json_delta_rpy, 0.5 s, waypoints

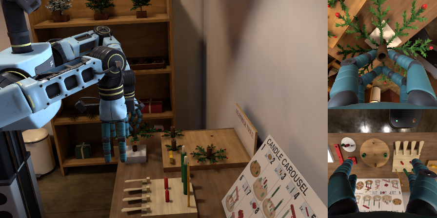R 374 -328 357, 0 0 -100, 0 100 0, 112, tips 19 -66 131, 19 66 131, -19 66 131, -19 -66 131. L 365 189 154, 0 0 -100, -71 -71 0, 15, tips 19 16 130, 19 -16 130, -19 -6 126, -19 6 127. Base. Camera 477 -1034 752, 3 92 -39, 100 -5 -5

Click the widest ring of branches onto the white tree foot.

{"right": {"position": {"x": 2.3, "y": 0.0, "z": -0.9}, "rotation": {"roll": 0.0, "pitch": 0.1, "yaw": 0.0}}, "left": {"position": {"x": 1.8, "y": -0.1, "z": -0.8}, "rotation": {"roll": 0.0, "pitch": 0.2, "yaw": 0.0}, "grip": 0.00, "thumb": {"thumb_x": 0.0, "thumb_y": -13.8, "thumb_z": -5.7}, "index": {"index_x": 0.0, "index_y": 23.8, "index_z": -11.0}, "middle": {"middle_x": 0.0, "middle_y": 11.4, "middle_z": -6.1}, "ring": {"ring_x": 0.0, "ring_y": -12.2, "ring_z": -6.9}}, "base": {"forward": -0.2, "left": 0.0, "turn_left": 0.0}}
